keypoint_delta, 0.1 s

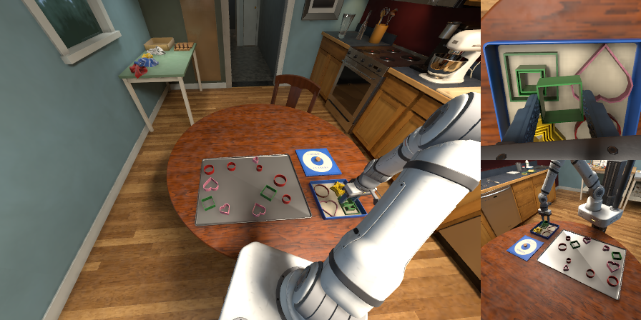R 503 689 358, -1 100 0, -99 -1 -15, 46. Base. Camera 1517, 0 75 66, 100 0 0

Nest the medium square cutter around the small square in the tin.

R532505496498500496506501504 B500500500
